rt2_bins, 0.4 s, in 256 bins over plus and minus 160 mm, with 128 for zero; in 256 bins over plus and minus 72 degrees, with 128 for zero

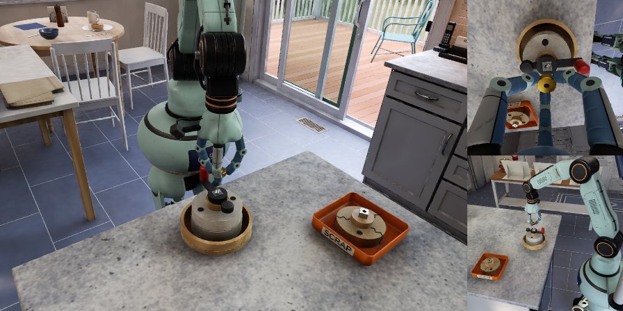R 447 -201 176, 0 1 -100, -76 65 0, 24, tips 0 -18 146, 19 11 146, -18 11 146. Base. Camera 960 -570 617, -66 52 -53, 60 80 5

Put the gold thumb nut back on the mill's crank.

0 126 126 107 128 128 128 238 128 128 128 128 128 128 128 128 128 128 128 128
